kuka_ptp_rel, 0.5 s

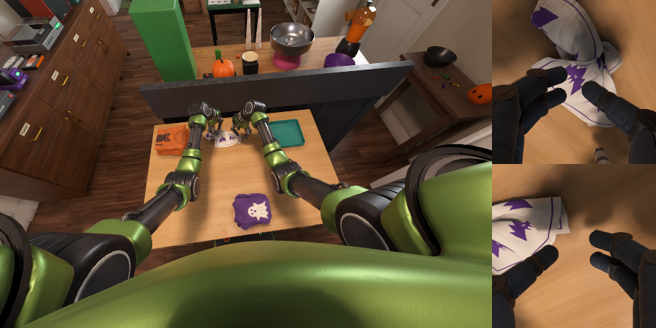R joints -10 28 69 33 -73 123, 659 -66 82, 0 0 -100, -44 -90 0, 29, tips 0 -24 145, 12 23 146, -12 22 147. L joints -11 31 65 22 -59 143, 706 69 90, 4 0 -100, 75 -66 3, 13, tips 0 16 144, 12 -15 148, -12 -14 148. Torso joints 677. Base. Camera 97 -9 862, 43 -6 -90, -15 -99 0

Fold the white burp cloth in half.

R: GRIP(28.6)
L: PTP_REL {A1 0.98, A2 0.80, A3 -3.32, A4 8.49, A5 -6.28, A6 -16.87}
L: GRIP(26.3)
L: SET_thumb({thumb_x 0.0, thumb_y 4.3, thumb_z 0.6})
L: SET_index({index_x 0.0, index_y -4.6, index_z -0.9})
L: SET_middle({middle_x 0.0, middle_y -4.8, middle_z -1.2})
